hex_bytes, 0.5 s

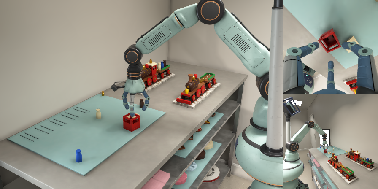R -26 584 1218, 1 100 0, 19 0 98, 70, tips 0 -44 146, 37 21 146, -37 22 147. Base. Camera 683, 0 39 92, 100 -1 0

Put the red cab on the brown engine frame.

83F78D87380481780281E800800800800800800800800800800800800
